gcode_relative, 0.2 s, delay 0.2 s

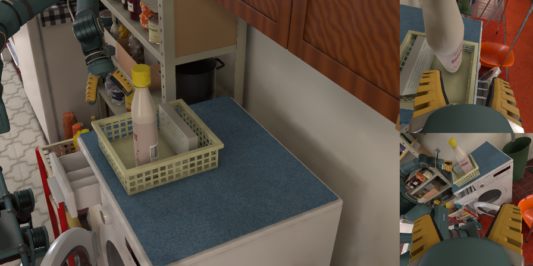R 475 -72 343, -9 86 -50, 92 -12 -38, 87. L 374 444 210, 68 2 -73, 2 -100 0, 73. Camera 1566 104 941, -73 37 -57, 45 89 0

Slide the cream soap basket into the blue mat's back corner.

T2 G91 G1 X-4.9 Y-9.1 Z-17.9 A-0.4 B1.6 C-0.6 S72.5
